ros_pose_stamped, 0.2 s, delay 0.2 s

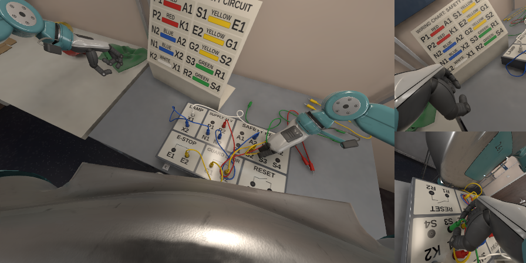R 295 -213 912, -1 2 -100, -50 87 2, 14, tips 17 27 106, 18 67 108, 6 43 73. L 499 375 1008, -8 -15 -98, -86 50 -1, 10, tips 18 -29 106, 18 -65 107, 7 -43 74. Base. Camera 125 9 1354, 44 6 -90, 14 -99 0
right_pose: {position: {x: 0.2949, y: -0.2130, z: 0.9122}, orientation: {x: 0.256, y: -0.967, z: -0.010, w: 0.005}}
right_gripper: {position: 0.0136}
right_thumb: {thumb_x: 0.0172, thumb_y: 0.0266, thumb_z: 0.1063}
right_index: {index_x: 0.0176, index_y: 0.0673, index_z: 0.1077}
right_middle: {middle_x: 0.0059, middle_y: 0.0430, middle_z: 0.0735}
left_pose: {position: {x: 0.4994, y: 0.3754, z: 1.0075}, orientation: {x: 0.496, y: -0.864, z: 0.046, w: 0.075}}
left_gripper: {position: 0.0095}
left_thumb: {thumb_x: 0.0176, thumb_y: -0.0293, thumb_z: 0.1061}
left_index: {index_x: 0.0176, index_y: -0.0646, index_z: 0.1074}
left_middle: {middle_x: 0.0065, middle_y: -0.0431, middle_z: 0.0743}
base: {forward: 0.0000, left: 0.0000, turn_left: 0.000}

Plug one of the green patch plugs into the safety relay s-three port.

right_pose: {position: {x: 0.2941, y: -0.2131, z: 0.9113}, orientation: {x: 0.260, y: -0.965, z: -0.010, w: 0.005}}
right_gripper: {position: 0.0074}
right_thumb: {thumb_x: 0.0172, thumb_y: 0.0316, thumb_z: 0.1063}
right_index: {index_x: 0.0176, index_y: 0.0623, index_z: 0.1077}
right_middle: {middle_x: 0.0058, middle_y: 0.0435, middle_z: 0.0746}
left_pose: {position: {x: 0.4992, y: 0.3753, z: 1.0076}, orientation: {x: 0.496, y: -0.864, z: 0.046, w: 0.075}}
left_gripper: {position: 0.0097}
left_thumb: {thumb_x: 0.0175, thumb_y: -0.0294, thumb_z: 0.1060}
left_index: {index_x: 0.0175, index_y: -0.0645, index_z: 0.1073}
left_middle: {middle_x: 0.0065, middle_y: -0.0433, middle_z: 0.0739}
